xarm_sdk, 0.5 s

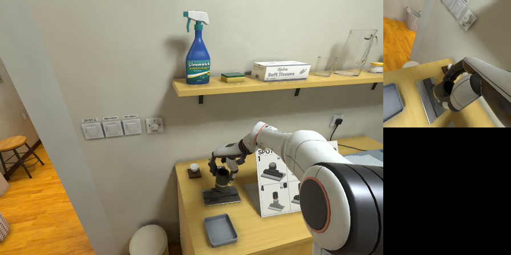R 651 161 1024, 1 -1 -100, 54 84 0, 51, tips 22 30 177, 34 102 178, 9 104 178, -14 61 79, -31 59 72. Base. Camera 31 175 1599, 86 18 -48, 20 -98 0
arm.set_servo_cartesian([650.8, 160.6, 1023.9, -179.7, 0.8, 147.5])
arm.set_gripper_position(320)
arm.move_thumb(21.7, 30.4, 176.6)
arm.move_index(33.9, 102.3, 177.6)
arm.move_middle(9.1, 103.8, 177.6)
arm.move_ring(-14.1, 61.2, 79.4)
arm.move_little(-31.0, 59.4, 72.1)
base.move(0.0, 0.0, 0.0)

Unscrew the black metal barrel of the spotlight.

arm.set_servo_cartesian([651.1, 159.1, 1022.8, -180.1, -0.1, 194.4])
arm.set_gripper_position(227)
arm.move_thumb(22.2, 44.3, 173.4)
arm.move_index(33.2, 96.1, 176.6)
arm.move_middle(9.0, 95.8, 175.5)
arm.move_ring(-14.3, 61.7, 79.1)
arm.move_little(-30.2, 58.7, 73.0)
base.move(0.2, -0.1, 0.0)
